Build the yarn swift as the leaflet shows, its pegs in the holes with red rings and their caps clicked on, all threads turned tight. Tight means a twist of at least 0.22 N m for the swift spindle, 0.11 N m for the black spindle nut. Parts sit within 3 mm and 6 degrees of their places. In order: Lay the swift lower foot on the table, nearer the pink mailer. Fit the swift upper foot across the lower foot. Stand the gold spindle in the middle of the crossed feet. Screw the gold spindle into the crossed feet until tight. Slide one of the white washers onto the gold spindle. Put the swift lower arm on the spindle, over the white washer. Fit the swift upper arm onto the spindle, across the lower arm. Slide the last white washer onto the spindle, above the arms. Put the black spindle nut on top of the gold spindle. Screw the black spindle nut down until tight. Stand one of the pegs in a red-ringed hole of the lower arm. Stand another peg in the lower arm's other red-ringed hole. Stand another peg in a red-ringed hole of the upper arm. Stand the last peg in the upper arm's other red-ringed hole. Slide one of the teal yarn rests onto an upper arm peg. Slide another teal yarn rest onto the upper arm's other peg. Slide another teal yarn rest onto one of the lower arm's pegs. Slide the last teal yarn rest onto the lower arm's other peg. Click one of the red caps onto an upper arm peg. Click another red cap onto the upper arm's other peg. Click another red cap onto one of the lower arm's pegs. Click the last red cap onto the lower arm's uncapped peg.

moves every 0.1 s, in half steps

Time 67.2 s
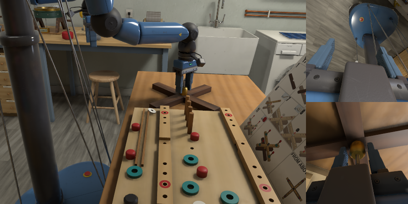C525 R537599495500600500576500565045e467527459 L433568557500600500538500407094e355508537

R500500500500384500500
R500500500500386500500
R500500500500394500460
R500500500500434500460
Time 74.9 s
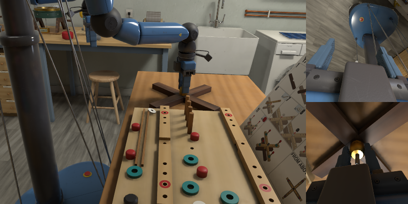C525 R538599495500600500479500598033e467527459 L433568557500600500538500407094e355508537

R500500500500508500500
R500502500500550500500
R500502500500594500500
R500504500500612500500
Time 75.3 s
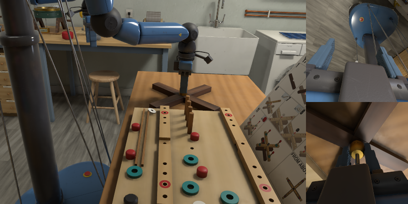C525 R538599495500600500526500596033e467527459 L433568557500600500538500407094e355508537

R500504500500616500500
R500504500500616500500
R500504500500616500500
R500504500500616500500
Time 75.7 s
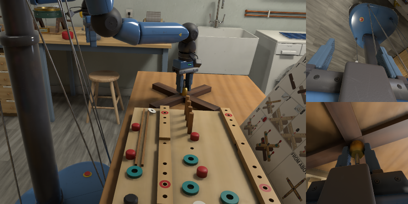C525 R538599495500600500592500540033e467527459 L432568557500600500538500407094e355508537

R500504500500616500500
R500504500500616500500
R500504500500618500500
R500504500500618500500
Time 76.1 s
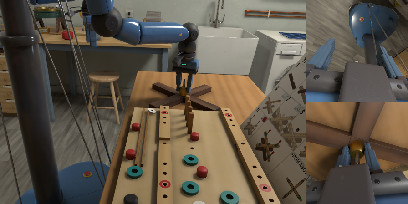C525 R538599495500600499593500464033e467527459 L432568557500600500538500407094e355508537

R500504500502616499500
R500504500502616499500
R500504500500616500500
R500504500500616500500
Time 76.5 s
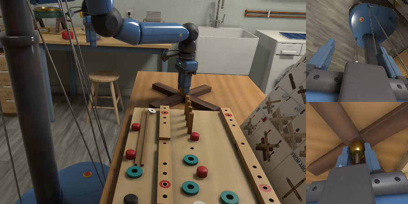C525 R538599495500600500520500402033e467527459 L432568557500600500538500407094e355508537

R500504500500616500500
R500504500500616500500
R502504499500618500500
R502504499500618500500
